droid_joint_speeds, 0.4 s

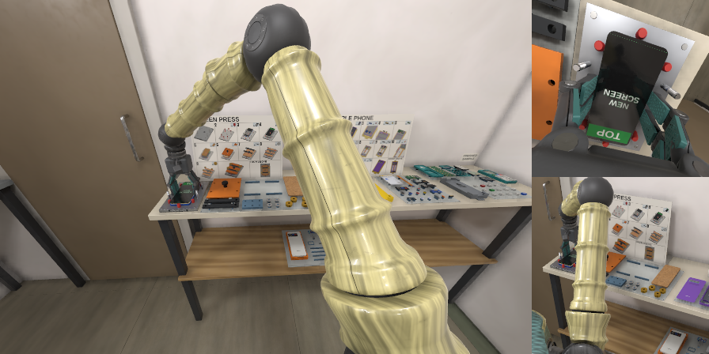R joints 140 8 20 86 -21 -59 53, 831 -132 33, 0 1 -100, 52 85 1, 75. Torso joints 408. Base. Head -35 28. Camera 125 -52 432, 72 -50 -48, -57 -82 0

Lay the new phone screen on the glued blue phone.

[-0.01, 0.00, -0.01, 0.00, 0.00, 0.01, 0.00, 0.35, 0.000, 0.000, 0.000, 0.000, 0.00, 0.00]
